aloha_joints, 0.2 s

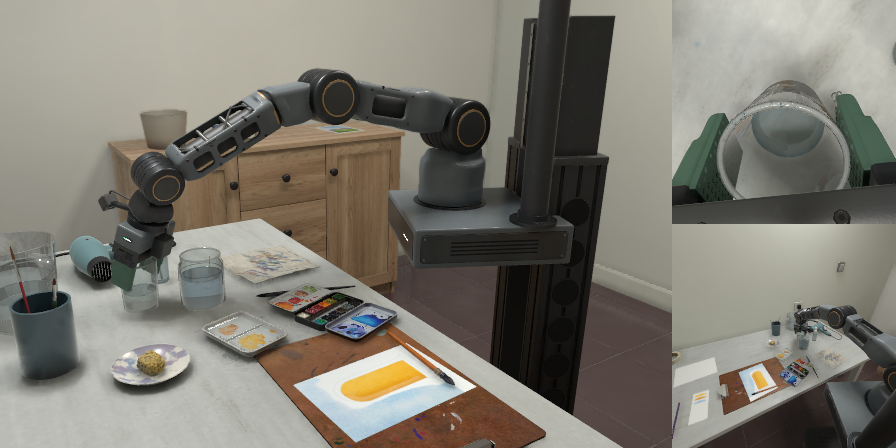R joints -24 69 47 -19 51 -121, 688 228 65, 31 -14 -94, -42 -91 -1, 66. Torso joints 469. Camera 417 1233 469, -8 -95 -31, -100 9 0
[-0.419, 1.213, 0.818, -0.329, 0.897, -2.109, 0.71, 0.469]

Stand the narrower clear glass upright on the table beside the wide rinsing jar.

[-0.422, 1.215, 0.816, -0.339, 0.900, -2.102, 1.00, 0.469]
